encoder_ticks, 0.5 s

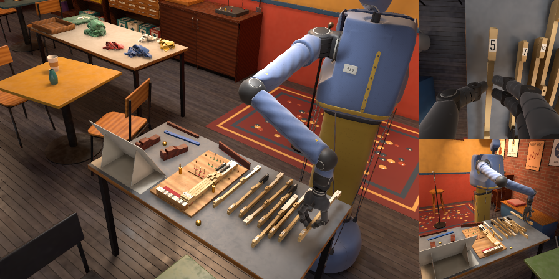R joints 82 20 -106 91 -71 -9 -96, 745 -12 96, 0 0 -100, -22 -97 0, 6, tips 0 -14 176, 15 15 178, -15 15 178. Torso joints 859. Base. Camera 1999 87 1293, -75 -37 -55, -45 89 2
2977,2273,844,3084,1235,1950,956,6,0,-14,176,15,15,178,-15,15,178,859,0,0,2048

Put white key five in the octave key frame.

2979,2285,844,3090,1233,1953,950,0,0,9,164,15,-3,170,-15,-4,170,859,0,0,2048
